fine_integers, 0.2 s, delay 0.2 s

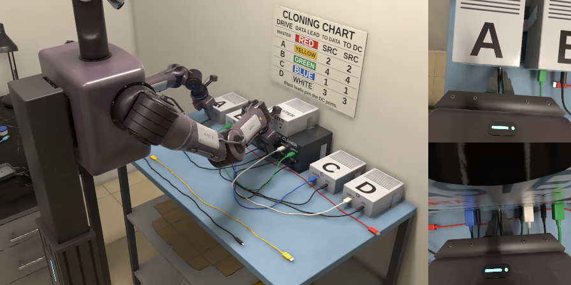R 672 7 43, 41 0 -91, 1 -100 1, 9. L 673 366 37, 41 0 -91, 0 -100 0, 9. Base. Camera -398 -1091 995, 51 69 -52, 80 -60 -1
67198,719,4270,30682,112,6537,950,67266,36605,3682,-30708,29,-6558,905,0,0,0

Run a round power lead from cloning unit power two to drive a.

68420,716,4268,30658,44,6775,0,68431,36629,3753,-30692,14,-6815,0,14,0,-4
